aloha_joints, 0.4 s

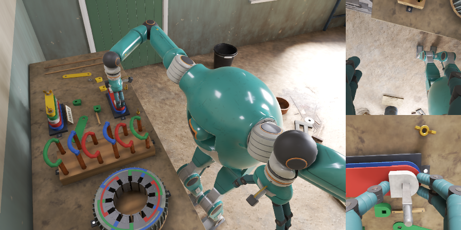R joints 139 127 -112 133 -83 86 132, 324 -417 73, 0 1 -100, 17 99 1, 39, tips 0 -29 145, 12 28 147, -12 28 146. L joints 127 121 -56 130 -47 113 -41, 269 357 271, 0 0 -100, 0 -100 0, 126, tips 0 75 145, 12 -74 147, -12 -74 147. Torso joints 371. Base. Camera 611 445 846, -42 -58 -70, -83 56 3
[2.225, 2.110, -0.973, 2.272, -0.823, 1.980, -0.711, 1.00, 0.000, 0.075, 0.145, 0.012, -0.074, 0.147, -0.012, -0.074, 0.147, 2.419, 2.225, -1.955, 2.327, -1.449, 1.497, 2.301, 0.31, 0.000, -0.029, 0.145, 0.012, 0.028, 0.147, -0.012, 0.028, 0.146, 0.371, 0.000, 0.000, 0.000]

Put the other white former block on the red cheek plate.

[2.225, 2.110, -0.973, 2.272, -0.823, 1.980, -0.711, 1.00, 0.000, 0.075, 0.145, 0.012, -0.074, 0.147, -0.012, -0.074, 0.147, 2.432, 2.227, -1.904, 2.322, -1.410, 1.547, 2.302, 0.40, 0.000, -0.034, 0.145, 0.012, 0.034, 0.147, -0.012, 0.032, 0.146, 0.371, 0.000, 0.000, 0.000]
